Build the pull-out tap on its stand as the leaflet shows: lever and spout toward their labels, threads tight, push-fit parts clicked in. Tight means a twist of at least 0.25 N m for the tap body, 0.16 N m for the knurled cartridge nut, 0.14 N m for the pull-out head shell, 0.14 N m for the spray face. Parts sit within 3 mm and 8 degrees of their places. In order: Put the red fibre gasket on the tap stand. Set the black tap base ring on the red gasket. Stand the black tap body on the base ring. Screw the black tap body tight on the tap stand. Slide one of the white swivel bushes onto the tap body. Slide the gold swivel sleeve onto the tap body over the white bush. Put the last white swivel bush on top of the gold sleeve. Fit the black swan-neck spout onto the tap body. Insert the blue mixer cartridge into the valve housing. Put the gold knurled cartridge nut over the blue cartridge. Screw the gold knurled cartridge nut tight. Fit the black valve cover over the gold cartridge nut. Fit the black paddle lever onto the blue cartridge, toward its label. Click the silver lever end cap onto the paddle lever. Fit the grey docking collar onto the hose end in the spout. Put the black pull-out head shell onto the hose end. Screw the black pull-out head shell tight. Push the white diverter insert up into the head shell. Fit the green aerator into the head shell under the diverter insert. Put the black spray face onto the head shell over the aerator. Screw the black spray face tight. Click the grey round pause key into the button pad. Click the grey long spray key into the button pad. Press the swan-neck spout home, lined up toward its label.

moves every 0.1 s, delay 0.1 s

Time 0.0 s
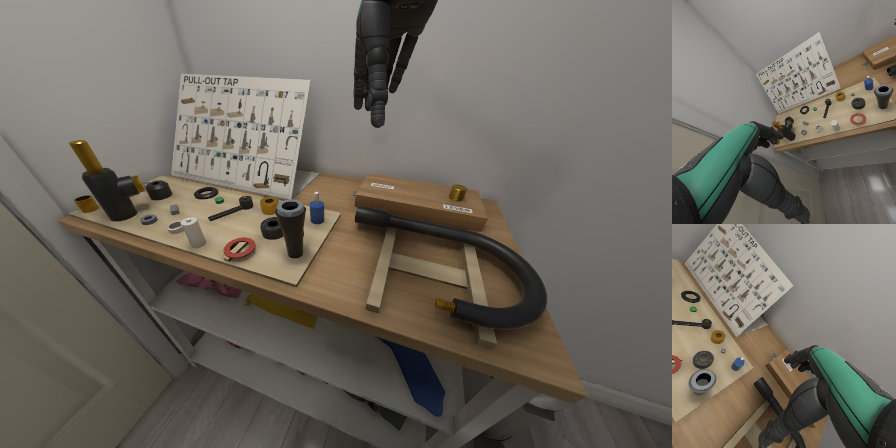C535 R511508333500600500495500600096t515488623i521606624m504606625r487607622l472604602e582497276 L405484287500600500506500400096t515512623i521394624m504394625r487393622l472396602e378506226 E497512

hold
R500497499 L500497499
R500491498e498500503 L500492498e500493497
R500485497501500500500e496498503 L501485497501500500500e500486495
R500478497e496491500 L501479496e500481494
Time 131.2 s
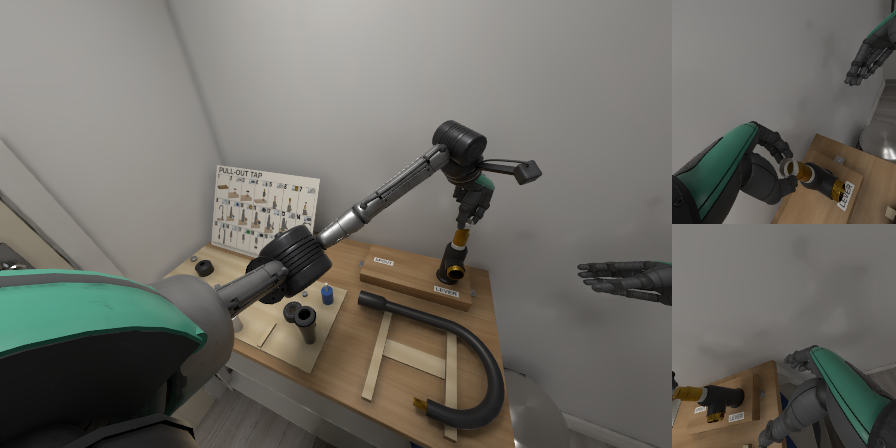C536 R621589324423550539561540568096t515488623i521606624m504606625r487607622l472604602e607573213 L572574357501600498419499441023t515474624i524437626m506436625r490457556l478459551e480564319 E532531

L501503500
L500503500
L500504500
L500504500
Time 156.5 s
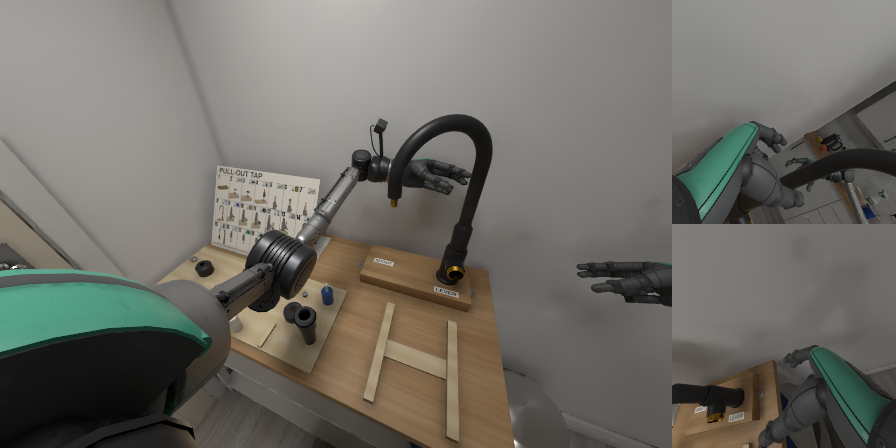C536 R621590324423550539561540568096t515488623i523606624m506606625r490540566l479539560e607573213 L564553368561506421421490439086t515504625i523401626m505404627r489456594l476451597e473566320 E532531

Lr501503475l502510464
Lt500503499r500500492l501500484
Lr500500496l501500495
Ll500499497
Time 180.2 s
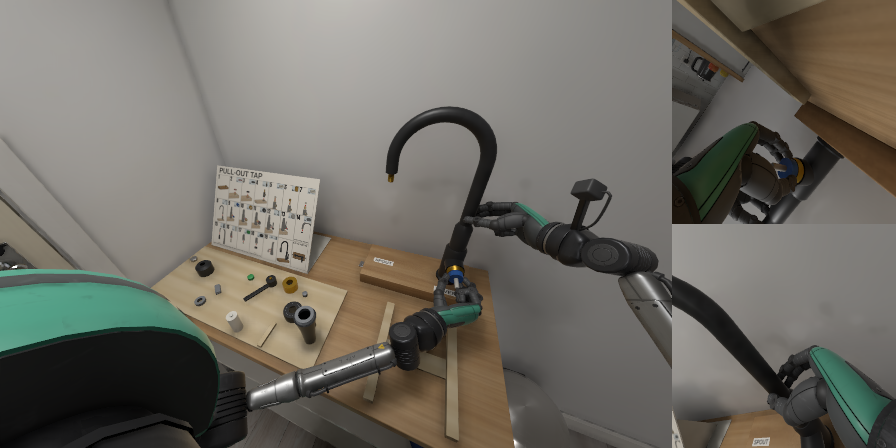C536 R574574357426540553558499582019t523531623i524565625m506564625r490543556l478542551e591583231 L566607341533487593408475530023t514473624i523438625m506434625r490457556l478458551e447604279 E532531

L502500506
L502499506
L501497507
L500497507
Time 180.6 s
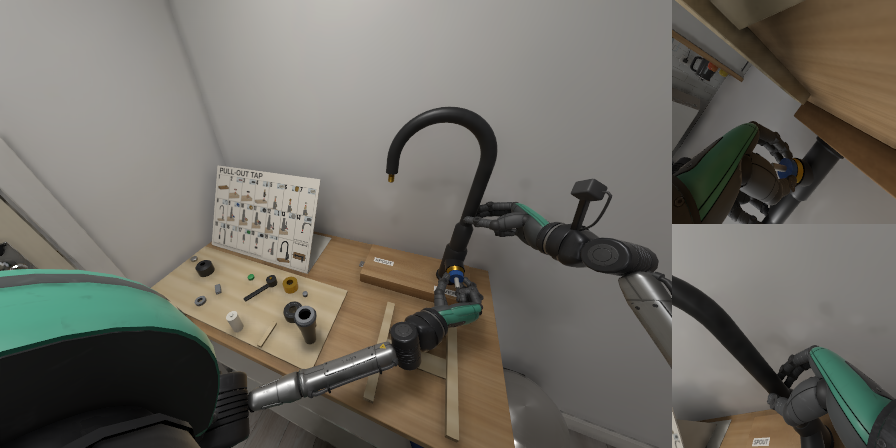C536 R574574357426540553558499581019t523531623i524565625m506564625r490543556l478542551e591583231 L567607342533486593408475529023t514474624i523438625m506434625r490457556l478458551e448604279 E532531

L499498508
L498499508
L499500508
L500501507
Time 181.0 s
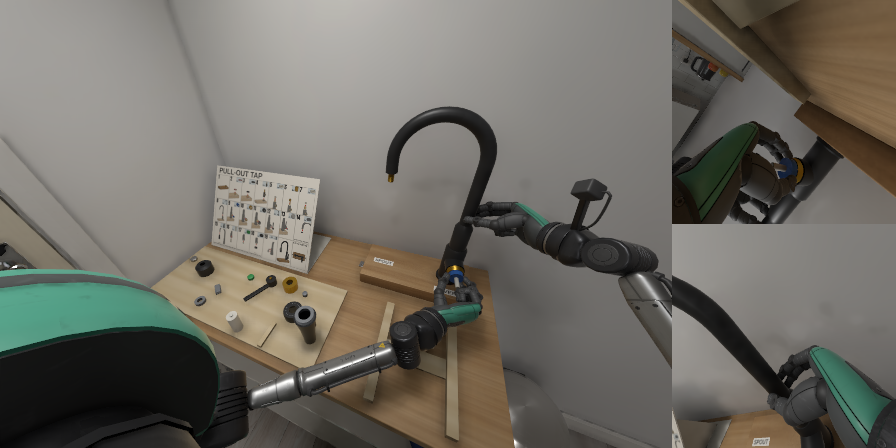C536 R574574357426540553558499581019t523531623i524565625m506564625r490543556l478542551e591583231 L566607342533487593408475529023t514473624i523438625m506434626r490457556l478458551e447604279 E532531

L502500507
L503499507
L501498507
L500497508t502477493
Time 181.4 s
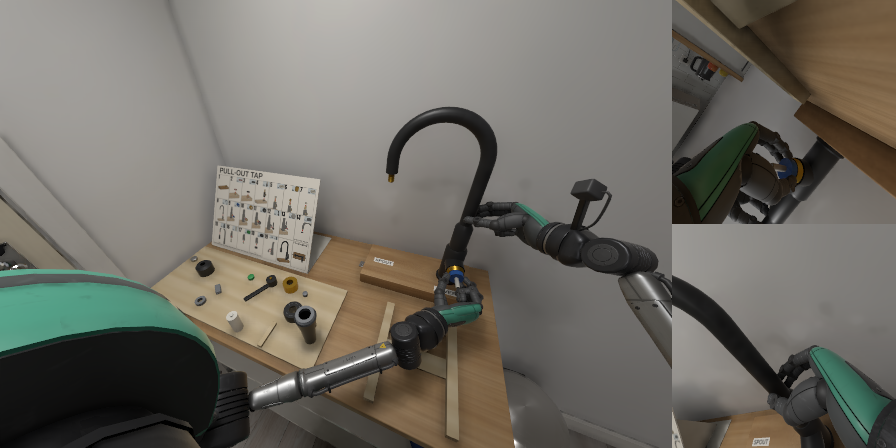C536 R574574357426540554558499581019t523531623i524565625m506564625r490543556l478542551e591583231 L567607342533486593408475529023t514474624i523438625m506434625r490457556l478458551e448604279 E532531

L499498508
L498499508
L499499506
L499499504
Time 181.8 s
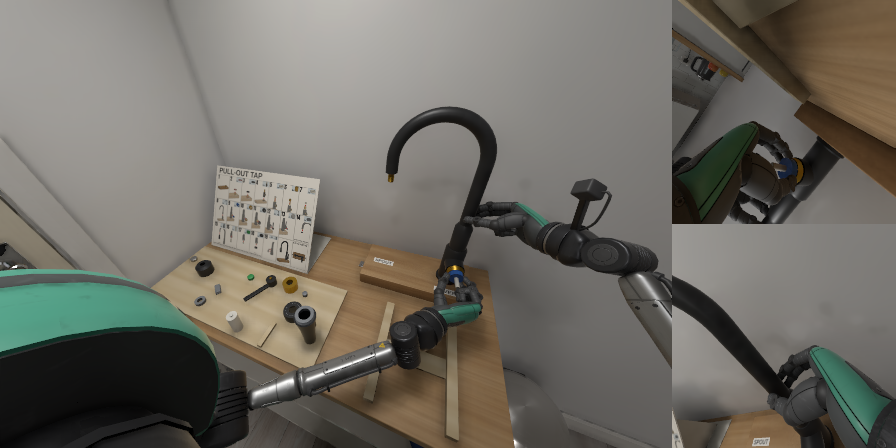C536 R574574357426540553558499582019t523531623i524565625m506564625r490543556l478542551e590583231 L566607342533487593408475529023t514473624i523438625m506434625r490457556l478458551e447604279 E532531

hold
L500499504
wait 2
R499500501499502500500 L496499504501502500500t503468488i498512496m500520490
R498499501499503500500 L493499504500504500500t504463485i498515495m500522489
R498499501499504501500 L492500504500505500500t504463484m499523488
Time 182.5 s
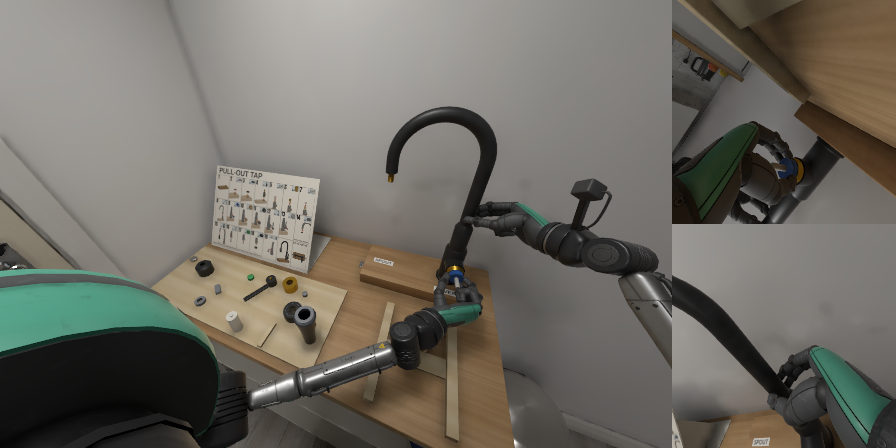C536 R574574356426541554559499581019t523531623i524565625m506564625r490543556l478542551e590583231 L566607341534486593408475530022t515473624i524438625m506433626r490457556l478458551e447604279 E532531

R499499500500505501500 L491500504500505500500i497517494m498524488
R499500500500505501500 L492500504t504465485m498525488
R499499500499505500500
Lt504467486i496519493m497527487
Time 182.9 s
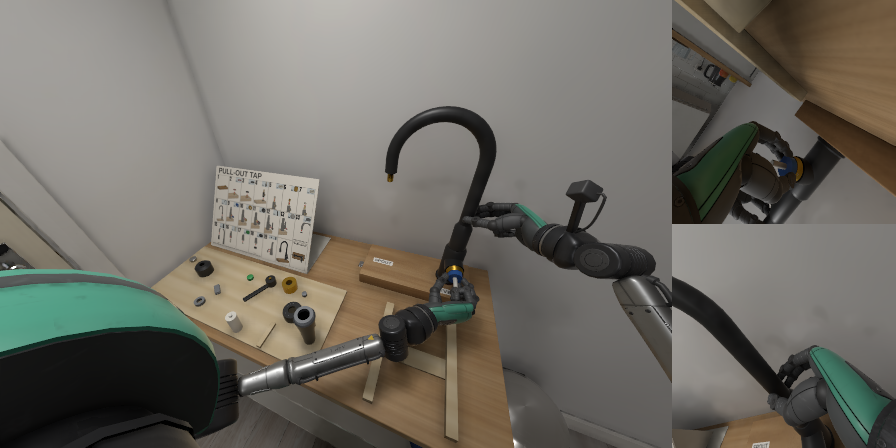C536 R573574356429540558563499578019t523531623i524565625m506564625r490543556l478542551e589585229 L565607341541486590410476537022t515470624i525436626m508431626r490457556l478458551e442602283 E532531

hold
hold
L492501505
R499500501i497480492 L491501506
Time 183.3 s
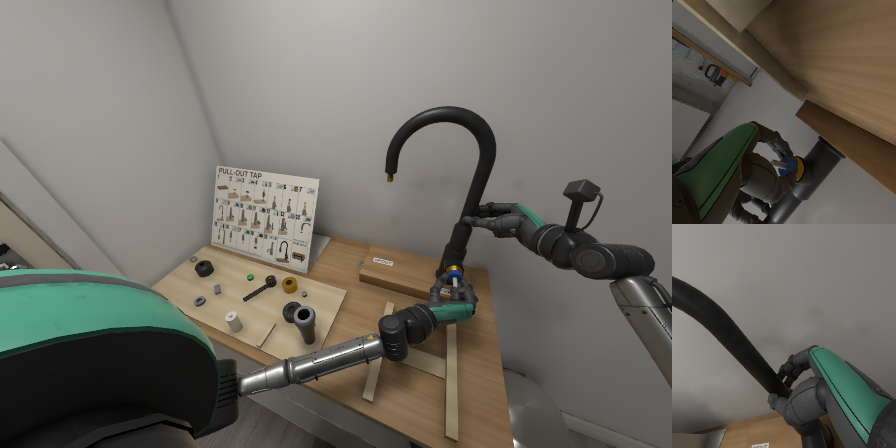C536 R573574356430541559564499576019t523531623i524566625m506564625r490543556l478542551e588585229 L565606341541486590410476537022t516470624i525436626m511431626r490457556l478458551e442602283 E532531

L489501506
L489501506
L490501506t504467484i496521492m495525490
hold
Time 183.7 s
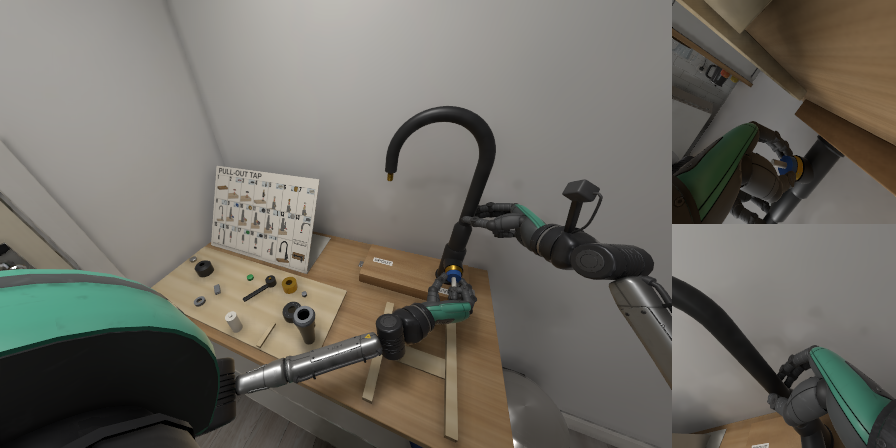C536 R573574356430541559565499576019t523531623i524566625m506564625r490543556l478542551e588585230 L563606342542486590411476538022t516468624i525434626m510429626r490457556l478458551e441602284 E532531

L491501506
hold
hold
L490500506
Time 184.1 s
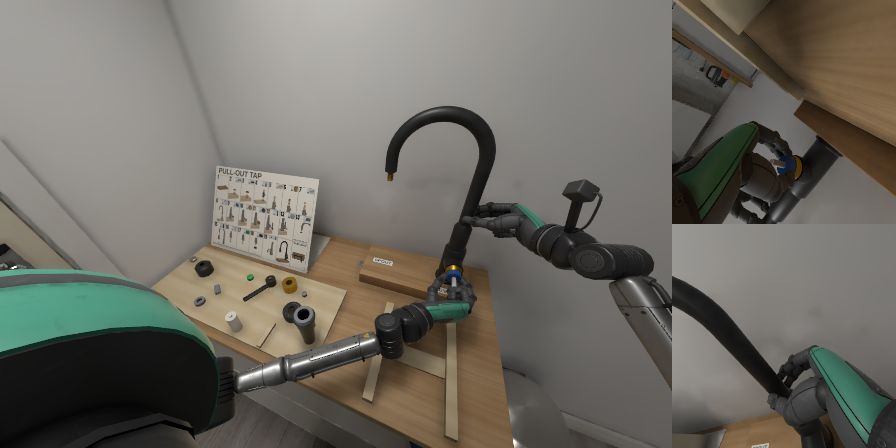C536 R573574356431541559565499576019t523531623i524566625m506564625r490543556l478542551e588586229 L563607342542486590411475538022t514467623i524433626m507428627r490457556l478458551e440602284 E532531

L489500506
L488500507
L488500507500498500500
L488500507
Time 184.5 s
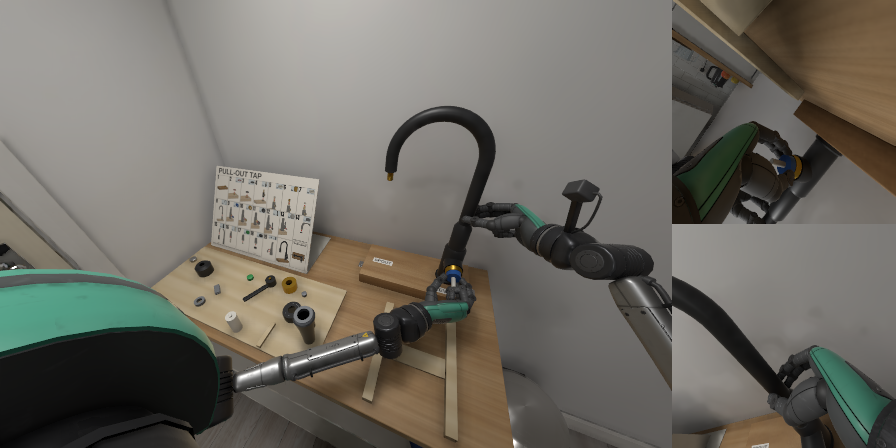C536 R573574356431541559565499576019t523531623i524566625m506564625r490543556l478542551e588586230 L562607342542486590411475538021t515466623i524432626m507427627r490457556l478458551e439601284 E532531

hold
R499500501499501501500 L492500508501498500500t503477488m499530487
hold
hold
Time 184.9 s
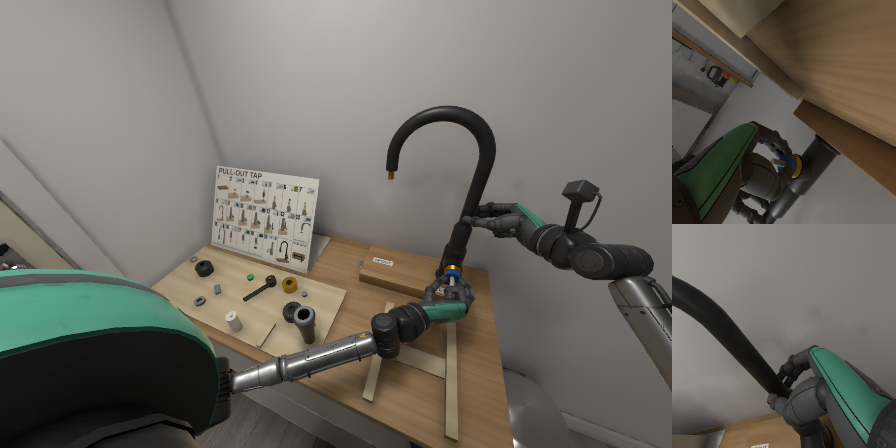C536 R573574356431541560565499576019t523531623i524565625m506563625r490543556l478542551e588586230 L562607342542486590411476538017t516460621i524431626m507426628r490457556l478458551e439601284 E532531

hold
R499499501500501500500 L491501509
L489501509500499501500
R499499501499501501500
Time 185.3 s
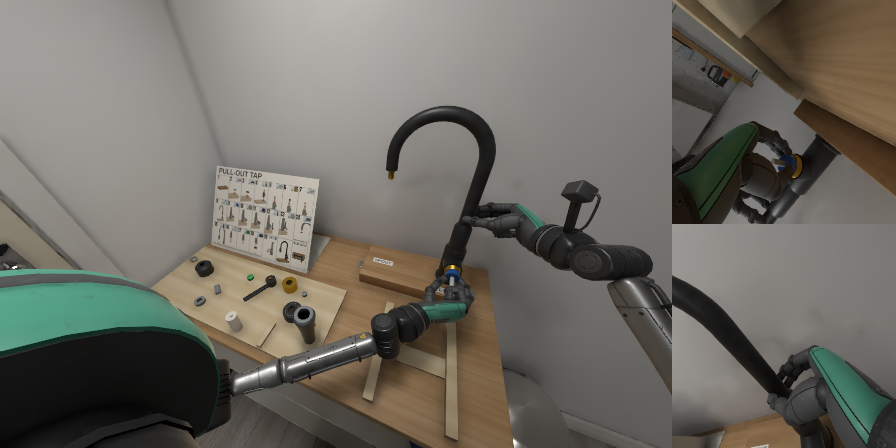C536 R573574356432541561566498575019t523531623i524565625m506563625r490543556l478542551e588586230 L562607342542486590411476538017t517460621i524431626m508426628r490457556l478458551e439602283 E532531

R499499501499502501500
hold
hold
hold
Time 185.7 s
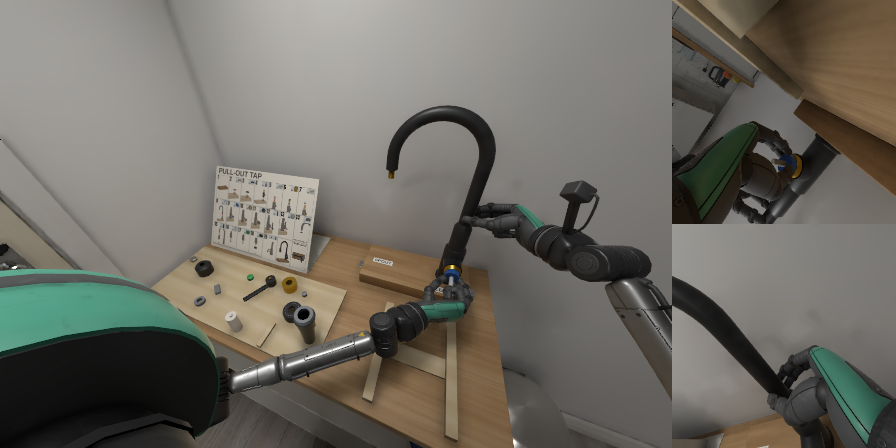C536 R573574356432540561567499574019t523530623i524565625m506563625r490543556l478542551e587586229 L561607342543486589411476539017t517460621i524431626m508426628r490457556l478458551e438601284 E532531

L493501507
L496501506
L498501505500499501500
L500501505
R499500502499499501500 L502501504m497528489
